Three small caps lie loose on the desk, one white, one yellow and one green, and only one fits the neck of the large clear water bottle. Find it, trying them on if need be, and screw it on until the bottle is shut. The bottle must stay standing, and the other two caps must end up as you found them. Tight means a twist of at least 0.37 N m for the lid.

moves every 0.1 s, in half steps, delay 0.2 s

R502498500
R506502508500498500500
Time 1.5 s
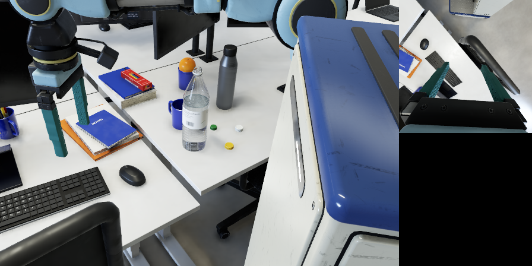C539 R451604368500600500482500402080e541542372

R514506518500496500500
R526512531500492500500
R535516541500488500500
R545524554500486500500
R555530563500486500500
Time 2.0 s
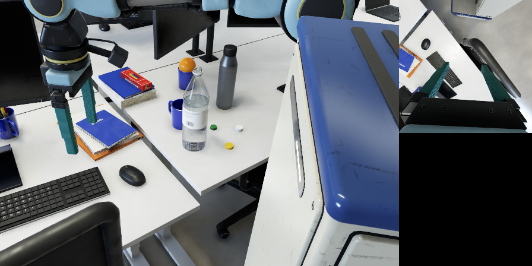C539 R455606374500600500488500401080e546540374

R562534568500486500500
R565536573500486500500
R567536572500486500500
R568538570500486500500
R568538568500486500500
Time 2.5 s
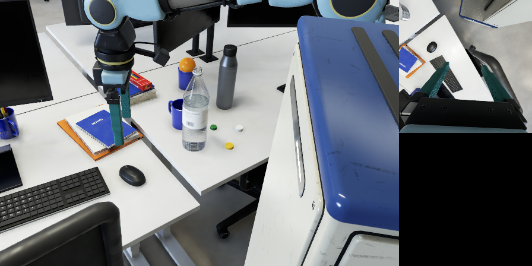C539 R470615391500600500501500400080e557536377

R570540568500486500500
R570540568500486500500
R568542568500486500500
R569542566502486500500
R569542566502486499500
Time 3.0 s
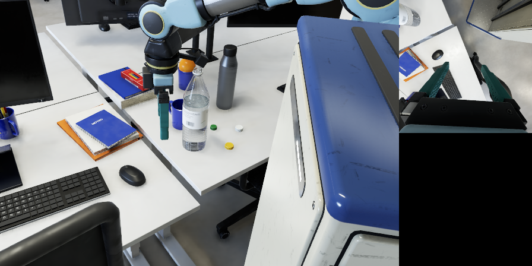C539 R490628412500600499516499401080e569532379

R569542566500486498500
R568542568500488500500
R568542568500486500500
R568542568500486500500
R566544569502486500500
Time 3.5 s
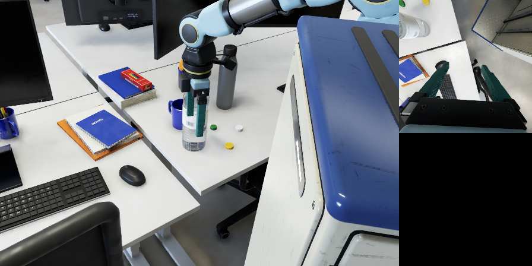C539 R509640431500600499528499404080e572532383

R565542571502486500500
R561540572500486498500
R560540576500486498500
R556540577502486500500
R553538579502486500500
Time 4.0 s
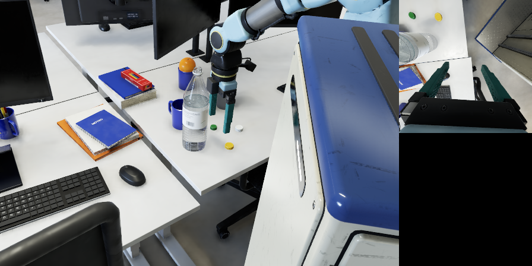C539 R526652451500600499541499409080e570535393

R550538582500486500500
R547538585500486500500
R543534588502486500500
R540534592502486500500
R534532590502488500500
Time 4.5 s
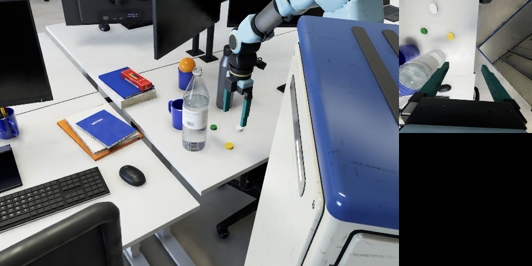C539 R540662474500600499553499415080e568541410

R529532593502488500500
R522532596500486500500
R518534597500486500500
R513536590502486500500
R509536580502486500500e494556558
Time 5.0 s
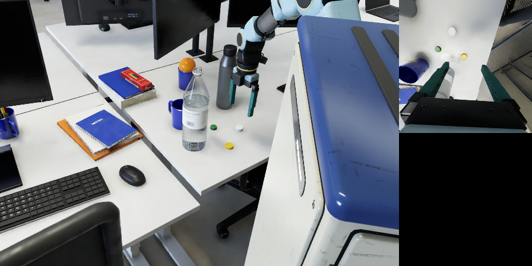C539 R546671497500600499563499422080e568551427

R505534565502486499500e492550550
R501534548502488500500e497542538
R502530527502492500500e500530527
R500524510502494500500
R499512504
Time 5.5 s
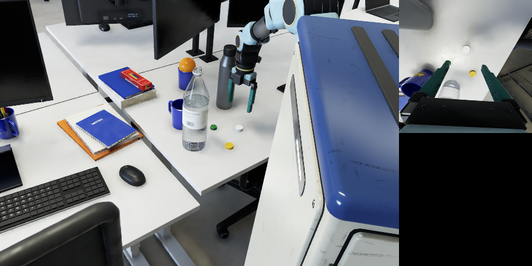C539 R548682516500600499572499431080e567567444

R500504500
hold
hold
hold
hold
hold
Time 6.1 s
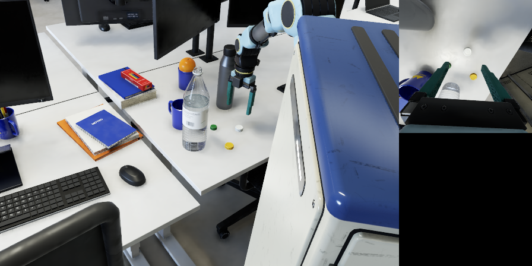C539 R548684516500600500573500432080e567568445

R500496498
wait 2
R502500499
R506512499
R510524502
R511538505
R511548505
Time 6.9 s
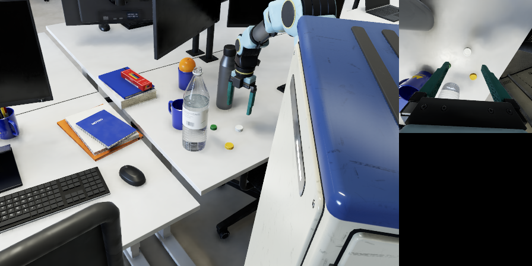C539 R548685516500600500573500432080e568568445

R510560502
R508560502
R506552501
R502540500
R500528500
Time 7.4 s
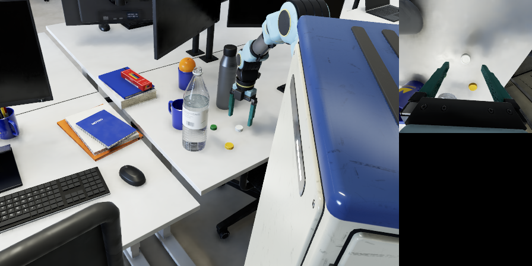C539 R551701517500600500573500432080e568578452

R500518498
R500506498
hold
hold
R500506500500500500460
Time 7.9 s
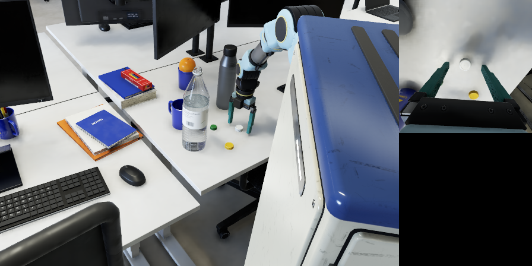C539 R551707517500600500573500432080e568581454

R500512502500500500460
R500512502500500500460
R500506500500500500460
R500500500500500500460
R500498500500500500460
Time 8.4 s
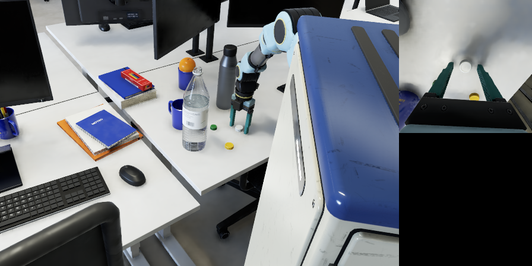C539 R551709518500600500573500432054e567582455

R502498499500500500460
hold
hold
hold
R500480500500496500500
R498458500500490500500
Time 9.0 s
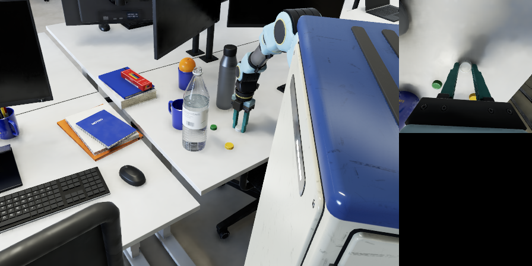C539 R552709518500600500573500432030e568583455

R499436498500484500500
R499422496500480500500e507454473
R497406495500478500500
R492396492500478500500
R490390489500478500500
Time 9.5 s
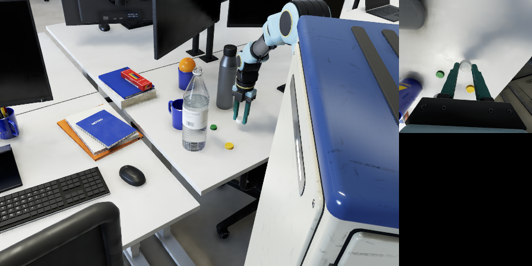C539 R551694518500600500581500442030e570572448

R486388488500476500500
R483390486500476500500
R478392482498478500500
R474394479498478500500
R469396476500478500500
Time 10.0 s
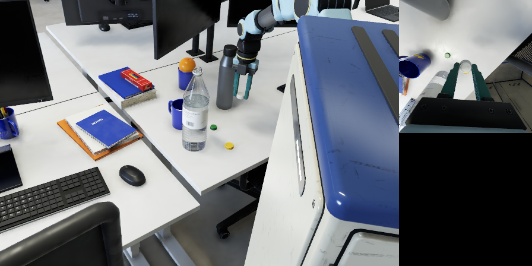C539 R548667515500600500591500459030e573560439

R464398471500478500500
R457402467500478500500
R449410463500478500500
R440418457500478500500
R434434449498478500500
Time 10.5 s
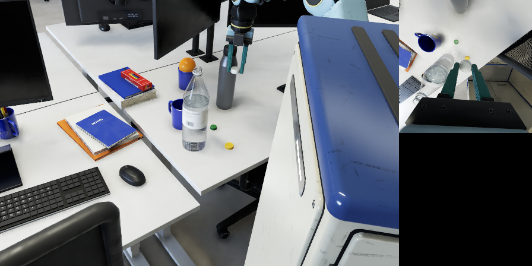C539 R538639508500600500598500479030e573550428

R425450443498478500500
R425476443500478500500e474490471
R431496446500478500500
R445510456500482500500
R457516467500484502500
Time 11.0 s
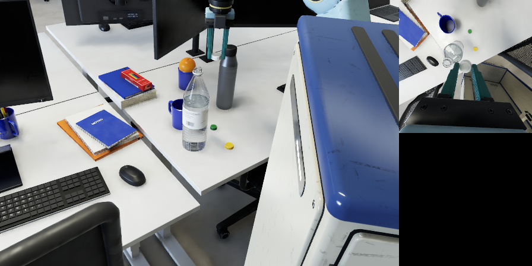C539 R519623494500600500600500501030e568546419

R470514478500488502500
R482510488500492500500
R493504494
hold
hold
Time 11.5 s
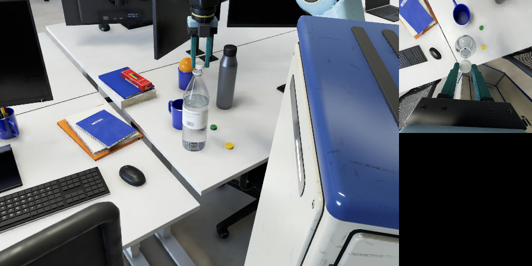C539 R509627486500600500599500514030e565546417

hold
hold
hold
R502500500
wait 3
R500502510
R499504522
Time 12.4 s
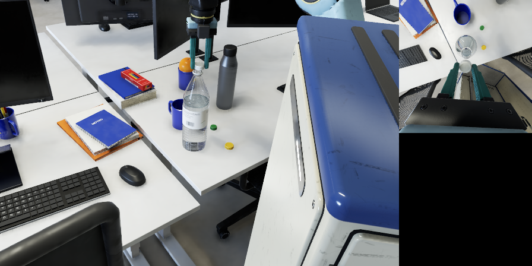C539 R508627486500600500599500514030e564546417

R498508526
R498508524
R498508516
R500506508
R501504502
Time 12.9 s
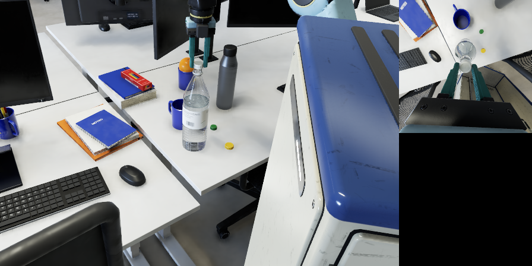C539 R508629492500600500599500514030e563549421

R502504500
R500502498
R499500496
R499500498
R498500501
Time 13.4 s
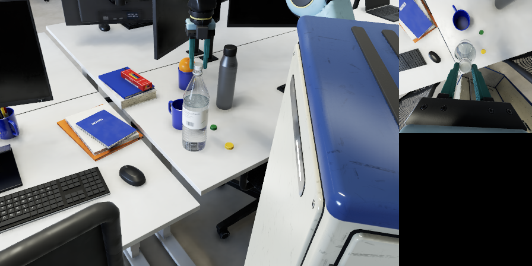C539 R508631492500600500599500514030e562549422

hold
R501498502
R504500501
R504500499
R503500497
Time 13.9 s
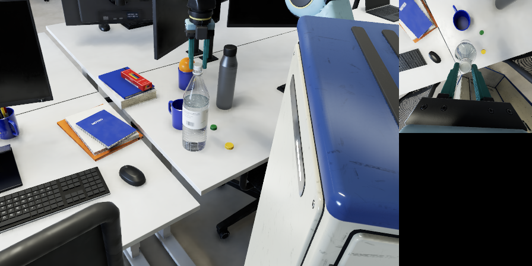C539 R508631493500600500599500514030e562550423

R501500496
R499498498
R498498501
hold
R501500502
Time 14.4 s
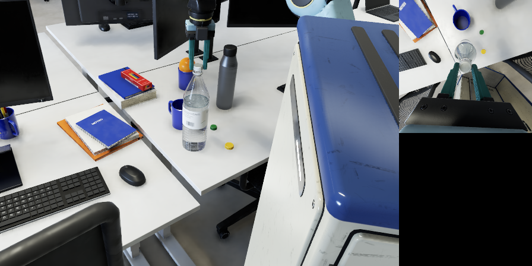C539 R508631492500600500599500514030e562550422

R502502500
R502504499
R500504498
R500504498
hold
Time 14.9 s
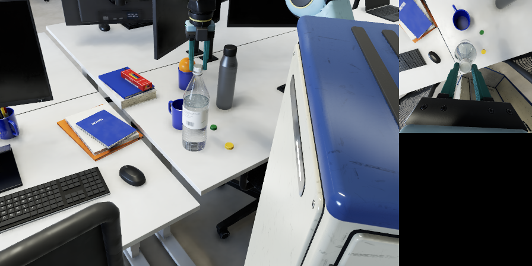C539 R508632492500600500599500514030e562550423

hold
R500504500500524500500
R500504500500550500500
R500506500500576500500
R500508500500596500500
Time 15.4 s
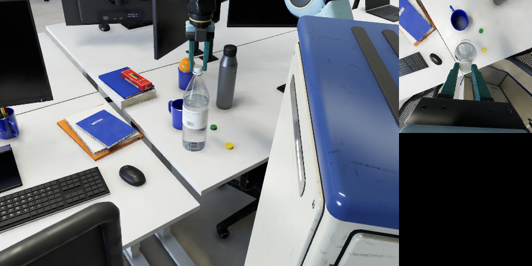C539 R508632492500600500600500496030e561550422

R500510500500604500500
R502510500500606500500
R502510500500606500500
R502510500498606500500
R502512500498606500500
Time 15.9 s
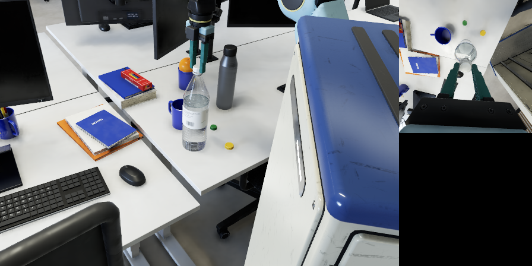C539 R507633492500600500555500417030e557550419

R502514499500606500500
R502516499500606500500e472504487
R502518499498604500500
R502518499498606500500
R502520499498606500500
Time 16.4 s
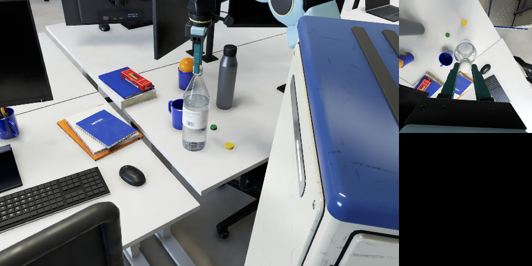C539 R507633493500600500470500405030e553550416

R502522499498606500500
R502524499498606500500
R502526499498606500500
R502526499498606500500
R503528497498606501500
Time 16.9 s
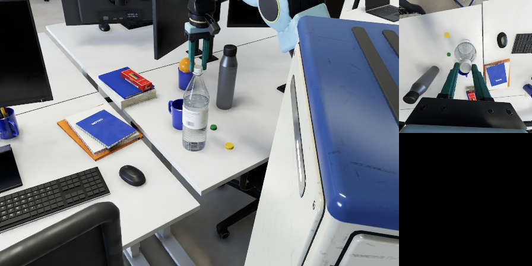C539 R507633493500600501404500472030e547551414

R503530497498606501500
R503530497498606500500e465514490
R502532499498600500500e465516490
R502532499498592500500e471516493
R502532499498580500500e475516494
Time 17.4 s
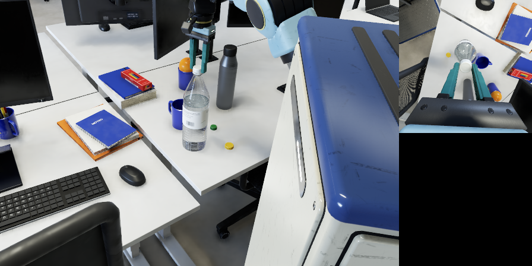C539 R508633493500600501429499571030e539553410

R502532499498564500500
R500532498498556500500
R500530498498542500500
R500530498498530500500
R502530499498518500500
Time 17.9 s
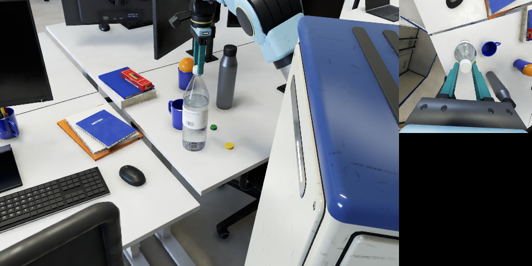C539 R508633493499600501478499597031e536555408

R502528499
hold
hold
R502530499499516498500
R502532499499528498500
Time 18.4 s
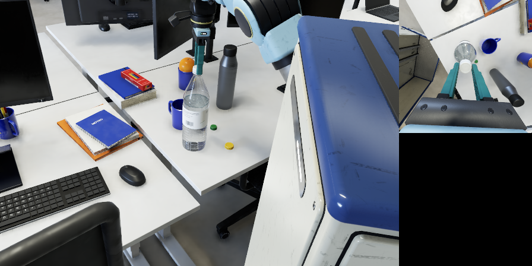C539 R508633493499600501484499599030e535555408

R501532496499528498500
R501532496499522498500
hold
R501530496496506499500
hold
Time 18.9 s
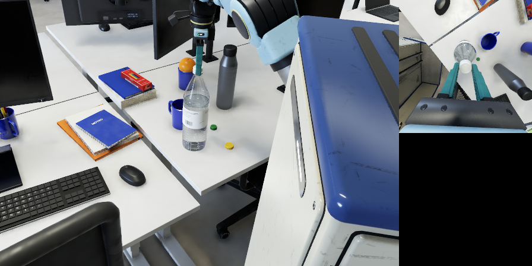C539 R508634493500600502501498600030e534556407

hold
R502522499498502500500
R502512499498500500500
R502506499
R502500499499500498500
hold
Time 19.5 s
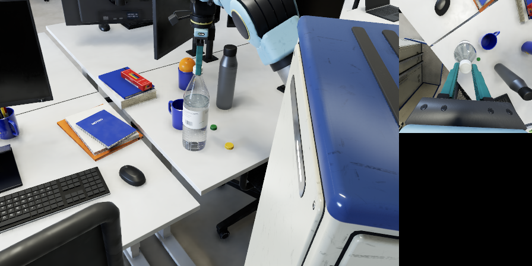C539 R508634493499600501501499600030e534556407

R502498499498500500500
hold
hold
R502498499498500500530
hold
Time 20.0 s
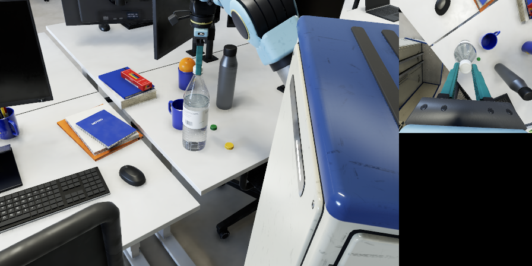C539 R508634493500600501501499600030e534556407

hold
hold
hold
R500500500
R500498500
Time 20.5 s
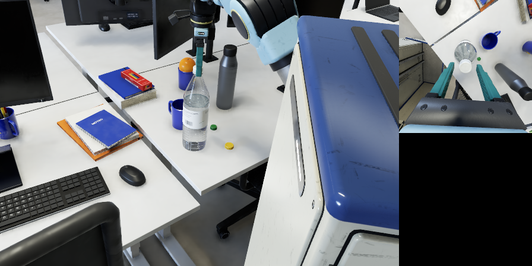C539 R508634493500600500501500600060e534556408

R502490500
R502478500
R500466498
R500454498
R502440500
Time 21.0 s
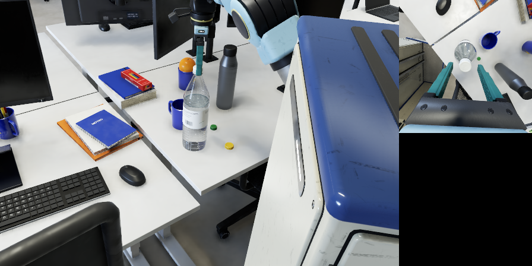C539 R508632493500600500501500600060e535556408

R502432500
R500438498
R500450498
R500462500
R502472500
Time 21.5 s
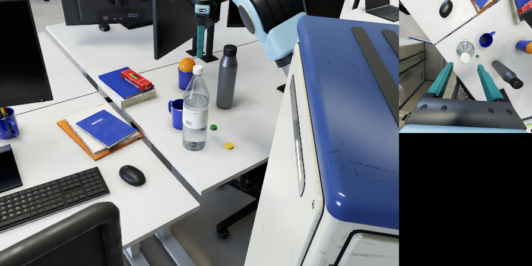C539 R508616493500600500501500600060e538554408

R502486499
hold
hold
R500498500
hold
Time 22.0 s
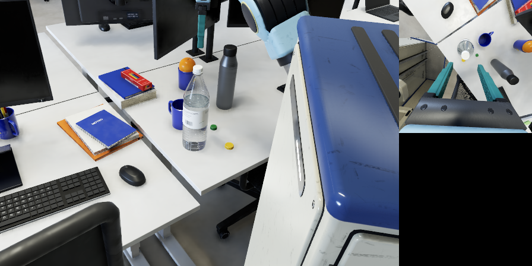C539 R508610493500600500501500600060e539553408

hold
hold
hold
hold
hold
